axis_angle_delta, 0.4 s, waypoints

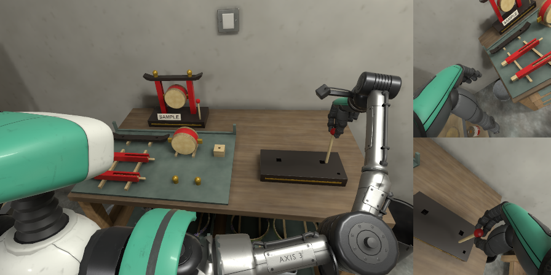R 557 -576 976, -1 2 -100, 100 -1 -1, 9, tips 14 32 124, 24 60 125, 6 53 125, -10 42 56, -22 42 51. L 379 302 1032, 0 0 -100, -100 0 0, 96, tips 15 12 123, 21 -106 124, 4 -106 125, -12 -107 122, -28 -104 102. Base. Camera -79 -332 1436, 78 17 -61, 15 -98 -9

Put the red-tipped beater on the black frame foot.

right position: -1.0 -4.0 -2.4; rotation: -0.87 -0.30 0.38 1.1; gripper: 0.0; thumb: 0.1 0.8 -0.2; index: -0.1 -0.5 -0.1; middle: 0.0 -0.1 -0.1; ring: 0.0 0.0 0.0; little: 0.0 0.0 0.0
left position: 0.0 0.0 0.0
base: 0.0 0.0 0.0
